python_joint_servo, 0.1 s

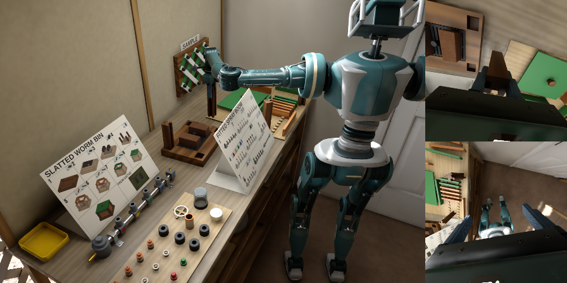R joints 144 25 -111 87 -43 97 -124, 404 -103 1333, 0 0 -100, 0 -100 0, 110. L joints 87 102 -90 87 -89 88 53, 288 633 1040, 0 -1 -100, 93 -37 1, 36. Torso joints 484. Base. Camera -1196 510 1835, 80 7 -59, 7 -100 -1
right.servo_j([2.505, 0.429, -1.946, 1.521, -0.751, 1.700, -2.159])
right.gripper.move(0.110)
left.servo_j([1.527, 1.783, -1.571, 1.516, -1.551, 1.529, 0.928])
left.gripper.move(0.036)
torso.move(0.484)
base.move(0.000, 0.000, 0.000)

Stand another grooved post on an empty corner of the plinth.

right.servo_j([2.503, 0.431, -1.947, 1.527, -0.752, 1.696, -2.157])
left.servo_j([1.559, 1.800, -1.565, 1.372, -1.566, 1.564, 0.776])
left.gripper.move(0.000)
torso.move(0.485)
